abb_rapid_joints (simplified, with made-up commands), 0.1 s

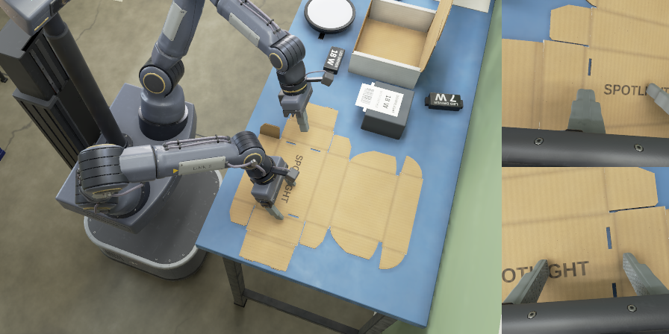R joints -21 28 9 89 -41 55 45, 545 -67 18, 43 0 -90, 1 -100 0, 90. L joints 4 19 26 86 -22 60 27, 530 128 66, 34 -26 -90, 1 -96 28, 0. Torso joints 290. Base. Camera 676 -559 1197, -19 41 -89, 93 36 -3
T_ROB_R: MoveAbsJ [-20.9,27.9,8.9,88.9,-40.7,55.3,44.8], v10, fine, tool0;
T_ROB_R: g_MoveTo 89.8;
T_ROB_L: MoveAbsJ [4.4,19.5,26.0,86.2,-21.6,59.7,27.2], v10, fine, tool0;
T_ROB_L: g_MoveTo 0.0;
Set_torso [290.5];
Set_base [0.0,0.0,0.0];

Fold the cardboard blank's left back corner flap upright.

T_ROB_R: MoveAbsJ [-20.8,28.4,8.8,89.2,-40.6,54.9,45.0], v40, fine, tool0;
T_ROB_R: g_MoveTo 90.0;
T_ROB_L: MoveAbsJ [2.4,24.8,23.5,77.5,-27.4,64.9,25.1], v400, fine, tool0;
